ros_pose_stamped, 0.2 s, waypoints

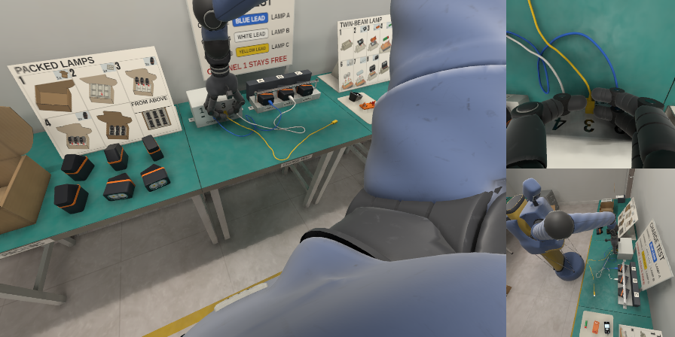R 734 -329 51, 9 -5 -99, 22 98 -3, 8, tips 0 -17 158, 15 10 159, -15 16 160. Base. Camera 119 -48 518, 53 -35 -77, -56 -83 0
pose: {position: {x: 0.7344, y: -0.3285, z: 0.0511}, orientation: {x: 0.109, y: 0.993, z: -0.019, w: 0.047}}
gripper: {position: 0.0080}
thumb: {thumb_x: 0.0000, thumb_y: -0.0174, thumb_z: 0.1582}
index: {index_x: 0.0152, index_y: 0.0105, index_z: 0.1592}
middle: {middle_x: -0.0152, middle_y: 0.0157, middle_z: 0.1596}
base: {forward: 0.0000, left: 0.0000, turn_left: 0.000}

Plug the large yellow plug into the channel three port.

pose: {position: {x: 0.7342, y: -0.3285, z: 0.0506}, orientation: {x: 0.109, y: 0.993, z: -0.019, w: 0.047}}
gripper: {position: 0.0228}
thumb: {thumb_x: 0.0000, thumb_y: -0.0230, thumb_z: 0.1584}
index: {index_x: 0.0152, index_y: 0.0213, index_z: 0.1603}
middle: {middle_x: -0.0152, middle_y: 0.0214, middle_z: 0.1602}
base: {forward: 0.0000, left: 0.0001, turn_left: 0.000}
